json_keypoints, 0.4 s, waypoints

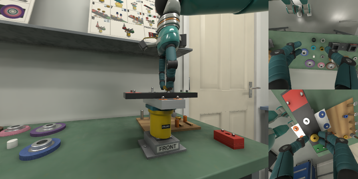R 395 -196 174, 0 0 -100, 88 -48 0, 25, tips 0 -21 145, 12 21 146, -12 22 146. L 320 210 233, 0 -1 -100, 4 100 -1, 64, tips 0 41 145, 12 -40 147, -12 -40 147. Base. Head -18 0. Camera 185 -28 159, 95 -31 0, -31 -95 0
{"right": {"points": [395.1, -196.2, 293.9, 375.5, -185.6, 173.9, 414.8, -207.0, 173.9], "thumb": [0.0, -20.6, 145.3], "index": [11.5, 21.0, 146.3], "middle": [-11.5, 21.6, 146.2]}, "left": {"points": [319.7, 211.3, 353.4, 321.8, 252.0, 233.0, 318.3, 168.2, 233.8], "thumb": [0.0, 41.1, 145.2], "index": [11.5, -39.9, 146.5], "middle": [-11.5, -39.9, 146.6]}, "base": [0.0, 0.0, 0.000], "head": [-0.315, 0.001]}

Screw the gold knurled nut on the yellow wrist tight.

{"right": {"points": [394.8, -199.2, 293.8, 373.3, -208.5, 173.7, 417.1, -190.0, 173.9], "thumb": [0.0, -22.9, 145.3], "index": [11.5, 21.5, 146.3], "middle": [-11.5, 22.0, 146.1]}, "left": {"thumb": [0.0, 40.9, 145.2], "index": [11.5, -39.4, 146.5], "middle": [-11.5, -39.3, 146.6]}, "base": [-0.1, 0.1, 0.000], "head": [-0.313, 0.001]}
